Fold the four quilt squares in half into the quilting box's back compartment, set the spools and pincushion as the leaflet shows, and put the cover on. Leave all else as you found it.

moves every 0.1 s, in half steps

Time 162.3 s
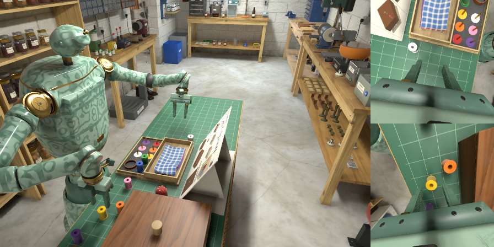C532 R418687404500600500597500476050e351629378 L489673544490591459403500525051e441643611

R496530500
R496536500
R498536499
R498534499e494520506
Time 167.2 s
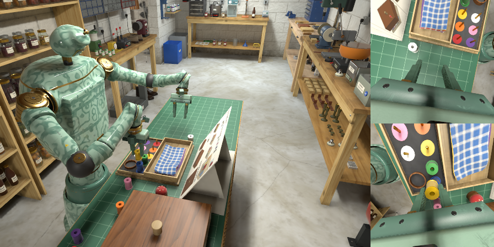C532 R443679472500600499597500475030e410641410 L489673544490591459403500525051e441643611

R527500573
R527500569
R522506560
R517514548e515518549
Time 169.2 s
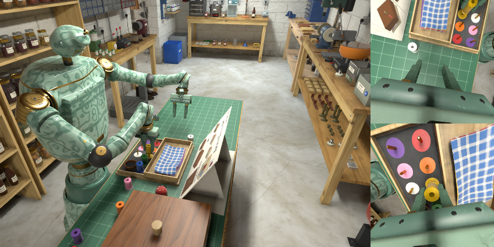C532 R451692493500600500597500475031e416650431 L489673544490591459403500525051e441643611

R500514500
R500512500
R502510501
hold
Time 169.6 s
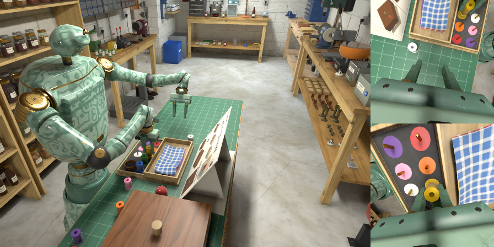C532 R451693493500600500597500475030e414652432 L489673544490591459403500525051e441643611

hold
R501504498
R500500496500500500510
R500498496500500500509
hold
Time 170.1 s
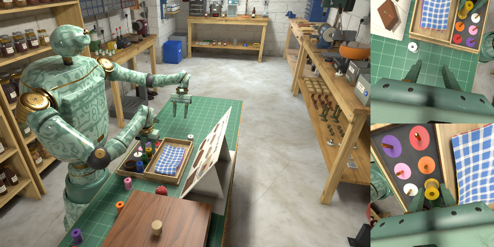C532 R451694492500600500597500475040e414652432 L489673545490591459403500525051e441643611

hold
hold
hold
R500482500
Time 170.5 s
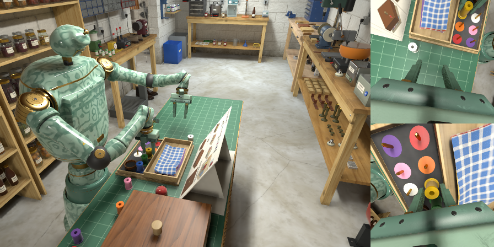C532 R451693492500600500597500475039e414652432 L489673545490591459403500525051e441643611

R498464499
R497450496498506499500
R497446489500512500500
R492450468500520500500
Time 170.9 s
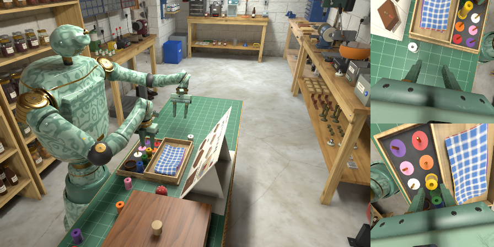C532 R451683491500600500595500470039e418645429 L489673545490591459403500525051e441643611

R488460446500528500500e494466447
R485478435500534500500e482480440
R486492433502534501500e473488440
R484500432501534503500e468492442
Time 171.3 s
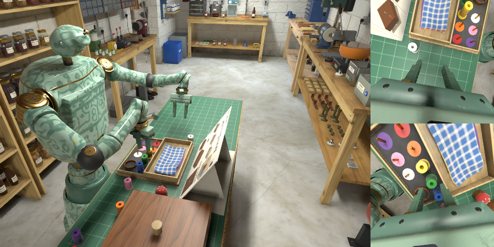C532 R448679477500600500586500449039e415640417 L489673544490591459403500525051e441643611

R485498431499534502500e465492443
R484500428500534500500
R485500426500534500500
R483500425500534500500
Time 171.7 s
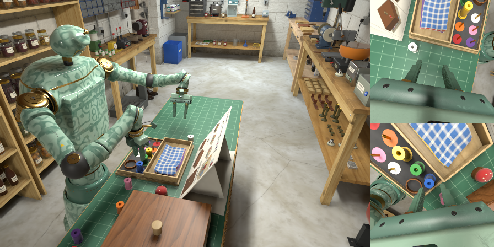C532 R445679462500600500570500429039e406638404 L489673544490591459403500525051e441643611

R483498425499532502511
R482500423499532502500e449492452
R483500421500534500500e445494455
R483500421500534500500e442492455
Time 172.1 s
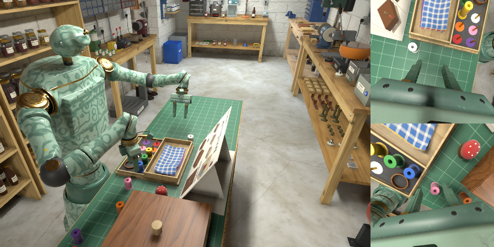C532 R442679446500600500551500414050e396636394 L489673544490591459403500525051e441643611

R482498423500534500500
R482500423500534500500
R482500423500534500500
R482500423499532502500
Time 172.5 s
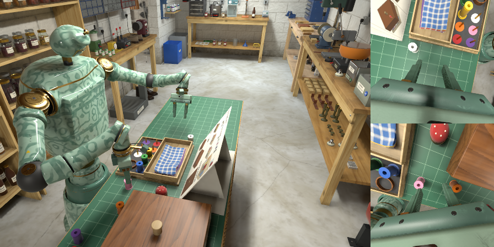C532 R438679430500600501528501404050e383633385 L489673544490591459403500525051e441643611

R482500424499532502500
R483500425500532500500
R485504426498530499500
R487518439498524499500
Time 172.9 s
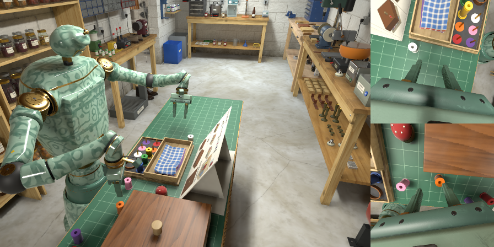C532 R435680414500600500507500400050e373629380 L489673544490591459403500525051e441643611

R490532456500516500500
R494536477500508500500
R498532492
R500518500
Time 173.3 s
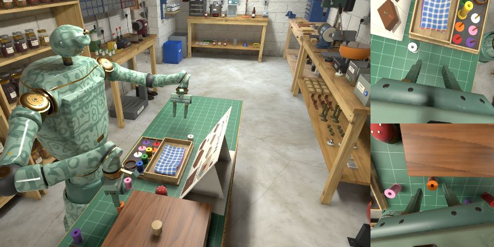C532 R434687410500600500501500400050e369631380 L489673544490591459403500525051e441643611

R499506502
hold
hold
R497508501
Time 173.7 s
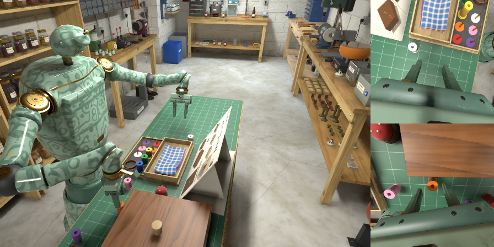C532 R434687410500600500501500400050e369631380 L489673544490591459403500525051e441643611

R496516500
R496526500
R497530501
R499532502
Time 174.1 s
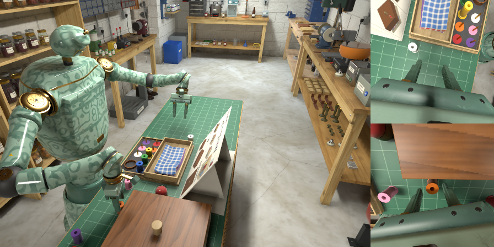C532 R434693410500600500501500400050e368633380 L489673544490591459403500525051e441643611

R500530500e499520506
R498526499e497518505
R498518499
R499508502
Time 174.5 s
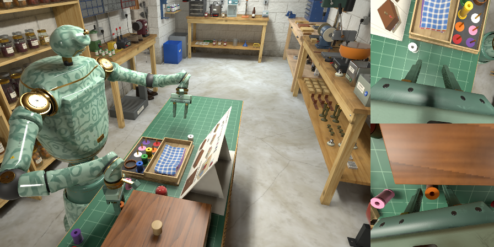C532 R434698410500600500501500400050e368636381 L489673544490591459403500525051e441643611

hold
R500500500
R500500500500500500497
hold
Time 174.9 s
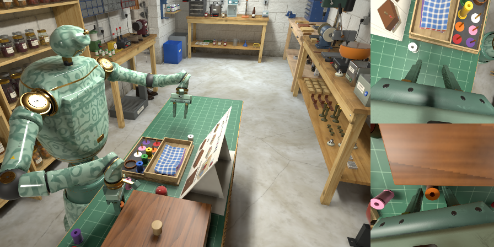C532 R434698410500600500501500400047e368636381 L489673544490591459403500525051e441643611

R498498499500500500497
R498498499
R500498500500500500497
hold
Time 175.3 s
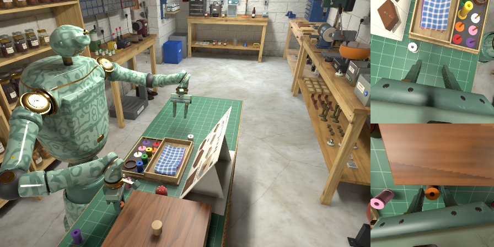C532 R434698410500600500501500400041e368636381 L489673544490591459403500525051e441643611

R499500502500500500497
hold
R498500499500500500497
hold
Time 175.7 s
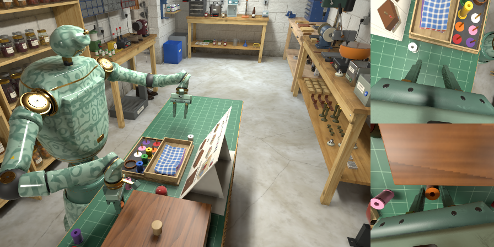C532 R434698410500600500501500400035e368636381 L489673544490591459403500525051e441643611

R500498500500500500497
hold
R499498502500500500497
hold
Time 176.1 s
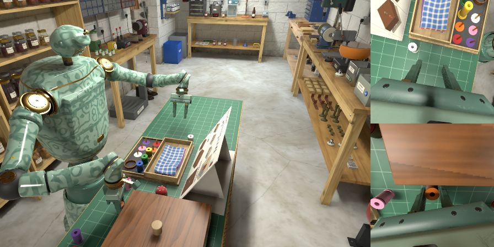C532 R434698410500600500501500400030e368636381 L489673544490591459403500525051e441643611

R500500500500500500497
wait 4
R498482499
R498462499
R499446502
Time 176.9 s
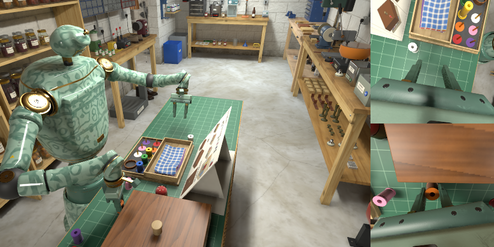C532 R434695410500600500501500400030e368635381 L489673544490591459403500525051e441643611

R500440504500498500500
R502436513500490500500
R505438525500478500500
R509450546500470500500
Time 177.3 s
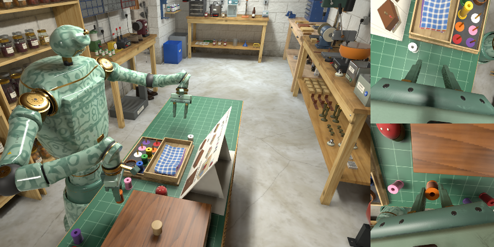C532 R434682412500600500509500400030e370630380 L489673544490591459403500525051e441643611

R513466561500468500500
R514482567500468500500
R515492569500468500500
R516496572500468500500
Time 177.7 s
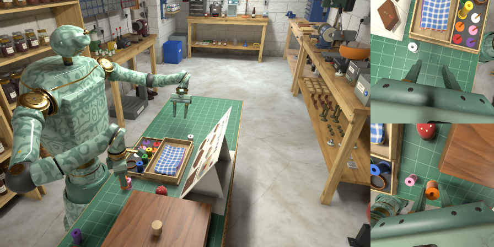C532 R437677426500600500532500405030e379631383 L489673544490591459403500525051e441643611

R515498574500468500500
R518498577500468500500e558518536
R517498579500468500500e560518541
R517498582500468500500e562514545
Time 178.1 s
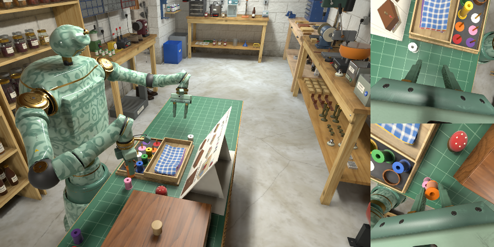C532 R441677442500600500553500415030e391634390 L489673544490591459403500525051e441643611

R518498585500468500500e565510548
R519498587500468500500e564510555
R519498587500468500500
R519496587500470500500
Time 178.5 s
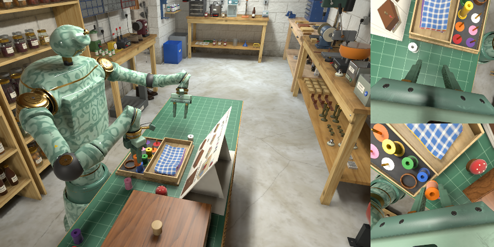C532 R445677460500600499571500430030e405636401 L489673544490591459403500525051e441643611

R518498589501470498500
R518498589503468499500e549512569
R519498587500468500500e544512574
R519498587500468500500e541510576
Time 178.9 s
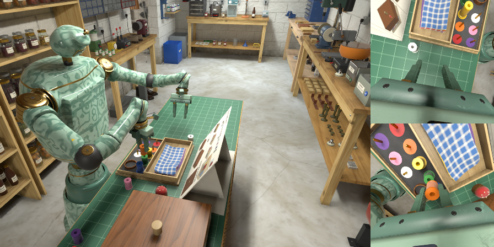C532 R449677478499600500585500448030e416637416 L489673544490591459403500525051e441643611

R518498585501468498500e535508575
R516500584501468498500e529508577
R516500581501470498500e525508577
R516508576501478498500e516514576
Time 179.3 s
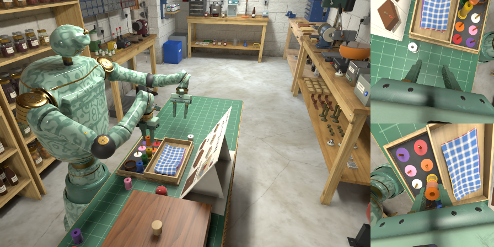C532 R452677496500600500595500469030e422638433 L489673544490591459403500525051e441643611

R515518569501486498500e510520571
R510524544500492500500e500522547
R503524515
R500520500
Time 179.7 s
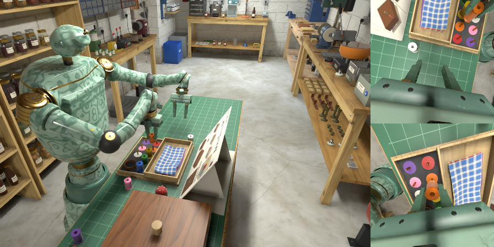C532 R454681506500600499597500476030e423642443 L489673545490591459403500525051e441643611

R499518497
R498514499
R498510499
hold
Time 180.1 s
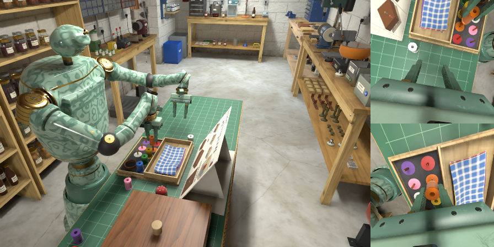C532 R454684506500600500597500476030e422645443 L489673545490591459403500525051e441643611

hold
R500500500
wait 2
R497500501
R497502501
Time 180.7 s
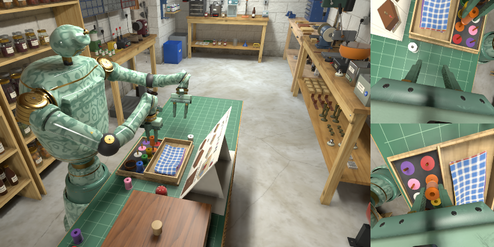C532 R454685506500600500597500475030e421645443 L489673544490591459403500525051e441643611

R499506502
R500510500
R500514500
R498516499
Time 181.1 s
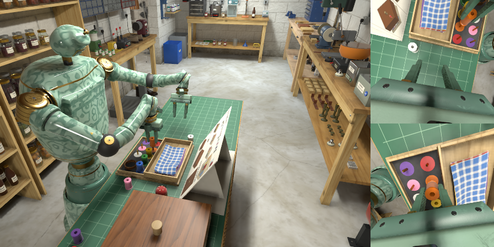C532 R454687506500600500597500476030e421646444 L489673545490591459403500525051e441643611

R498518499
R500518500
R500518500
R500516500
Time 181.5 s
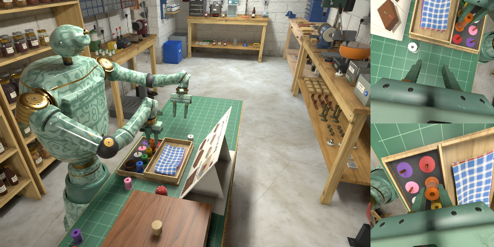C532 R454691506500600500597500475030e419649444 L489673544490591459403500525051e441643611

R498514499
R498512499
R498510499
R500506500
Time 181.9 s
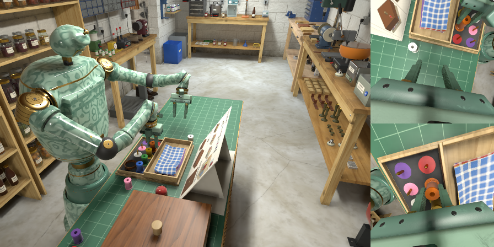C532 R454694506500600500597500475030e418651444 L489673544490591459403500525051e441643611

hold
hold
hold
R497500501500500500509
Re496508503
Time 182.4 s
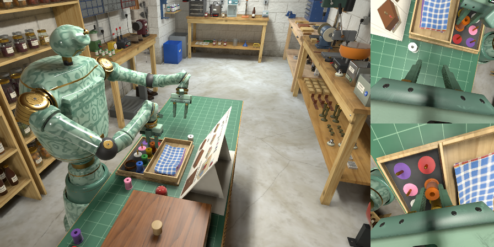C532 R454694506500600500597500475037e418651444 L489673544490591459403500525051e441643611

hold
R500498500
R500498500
hold
hold
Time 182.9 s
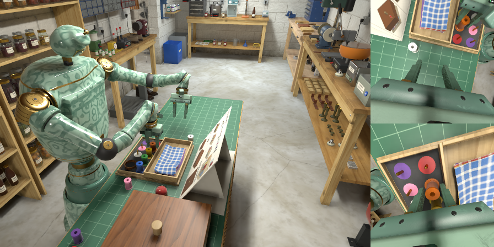C532 R454694506500600500597500476039e418652445 L489673544490591459403500525051e441643611

R498480499
R498462499
R498448492
R493446480
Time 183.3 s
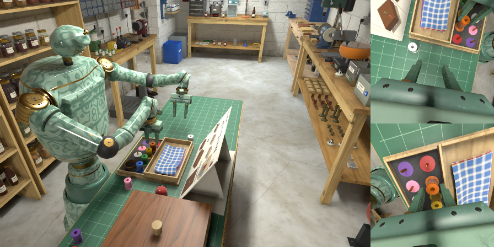C532 R454688505500600500597500475039e420647443 L489673545490591459403500525051e441643611

R483456455
R475472432e489486428
R471486419e474498421
R471496419e469502422
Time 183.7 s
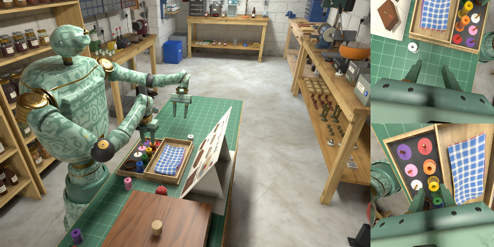C532 R450681493500600500597500475039e419643430 L489673544490591459403500525051e441643611

R471500419e465502422
R472502417e459502424
R471500414e454502425
R469500413
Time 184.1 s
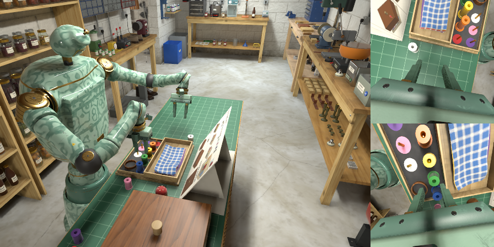C532 R444681475500600500597500476039e411644414 L489673544490591459403500525051e441643611

R471500414
R471502414500500500500
R469500413e433502439
R468500412e428502443
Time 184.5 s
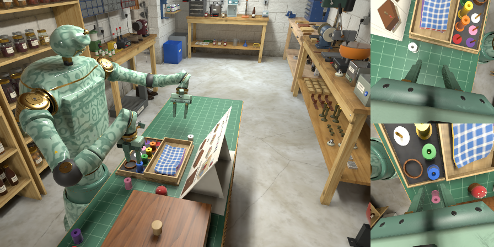C532 R439681457501600500597499475039e398644400 L489673544490591459403500525051e441643611

R469500411e426496447
R469500411499500502511e425492449
R469500411e424490455
R470500411
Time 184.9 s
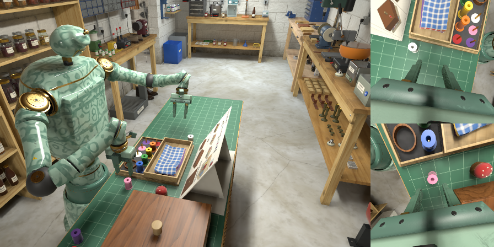C532 R432681439500600500597500476050e382643389 L489673544490591459403500525051e441643611

R469500411
R469500411
R469500411
R470500411e426476476
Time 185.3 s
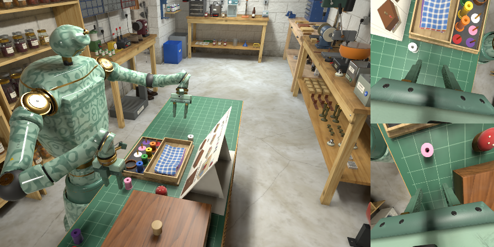C532 R426681420500600500597500476050e366638382 L489673544490591459403500525051e441643611

R470498411e431472481
R469498411
R469498411
R469500413
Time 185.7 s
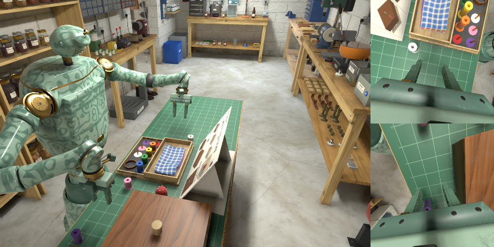C532 R420681401500600500597500476050e352630378 L489673544490591459403500525051e441643611

R471500414
R471500414
R471498414
R470498416
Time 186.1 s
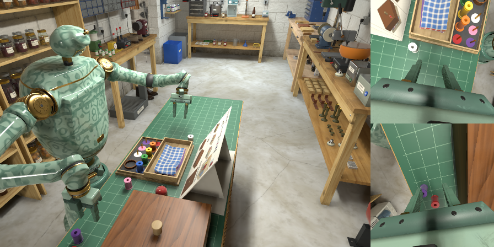C532 R414681383500600500597500476050e343619376 L489673544490591459403500525051e441643611

R471498419
R472502421
R475514432
R481524447
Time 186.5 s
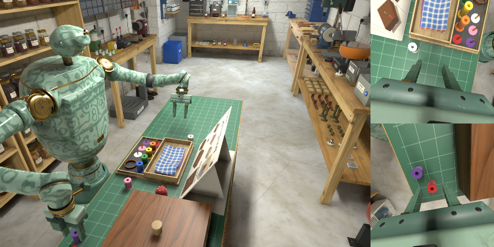C532 R409682367500600500597500476050e339611376 L489673544490591459403500525051e441643611

R490532472
R496530491
R498520499
hold
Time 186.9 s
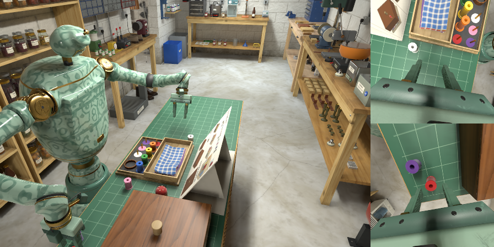C532 R408688363500600500597500476050e339613376 L489673544490591459403500525051e441643611

hold
hold
hold
R496506503
R492516502
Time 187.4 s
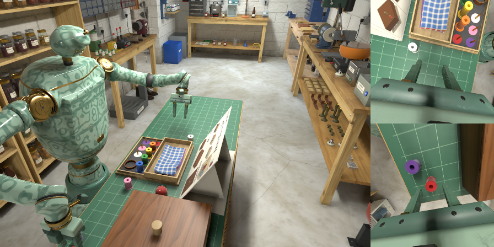C532 R407689363500600500597500476050e339612376 L489673544490591459403500525051e441643611

R493524501
R497526501
R500528500
R500528500
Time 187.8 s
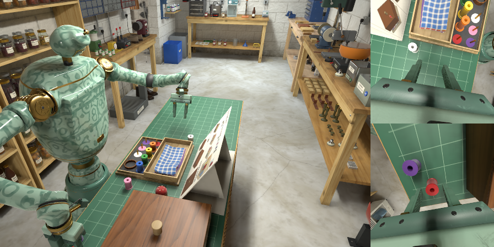C532 R407695363500600500597500476050e340615376 L489673544490591459403500525051e441643611

R499524502
R500518500
hold
hold
